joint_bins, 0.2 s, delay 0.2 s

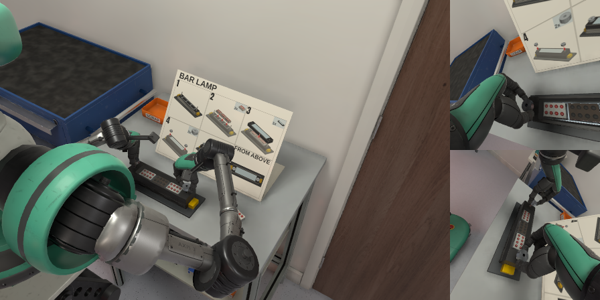R joints 33 41 -47 97 77 -67 -49, 426 -103 83, 0 0 -100, 13 99 0, 11, tips 15 29 124, 16 65 125, 7 45 64, -10 43 56, -22 42 51. L joints 11 12 -38 111 -18 -97 65, 426 97 83, 0 0 -100, -86 -51 0, 11, tips 15 -29 124, 16 -64 125, 6 -44 64, -11 -43 56, -22 -42 51. Torso joints 403. Base. Camera -199 -571 939, 65 36 -67, 52 -85 5

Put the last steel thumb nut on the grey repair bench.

129 128 129 129 129 127 129 0 128 128 128 128 128 128 128 128 128 128 128 128 128 128 128 129 128 128 130 128 126 127 0 128 128 128 128 128 128 128 128 128 128 128 128 128 128 128 128 128 128 128
